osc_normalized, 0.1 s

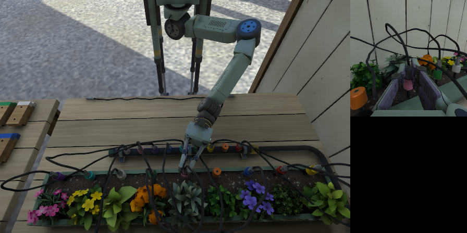R 947 6 176, 92 -40 5, -40 -92 -1, 12. Base. Camera 1123 -17 716, -56 -1 -83, 1 100 -2

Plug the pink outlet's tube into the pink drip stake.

[0.001, 0.000, 0.020, 0.000, 0.000, 0.000, 1.00, 0.000, 0.000, 0.000]
